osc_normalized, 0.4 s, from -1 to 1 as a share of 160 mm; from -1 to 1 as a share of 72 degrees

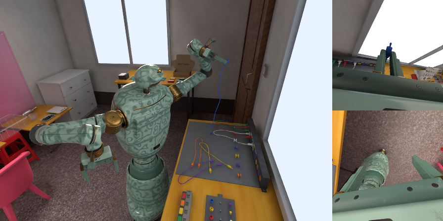R 298 -427 259, 0 1 -100, -36 -93 -1, 110. L 400 358 585, 93 12 -34, 25 -90 36, 12. Base. Camera 900 -608 860, -63 61 -48, 71 70 -5

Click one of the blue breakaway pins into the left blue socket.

[0.002, -0.001, -0.001, 0.000, 0.000, 0.000, -1.00, 0.000, 0.000, 0.000, 0.000, 0.000, 0.000, 1.00, 0.298, -0.228, 0.002]
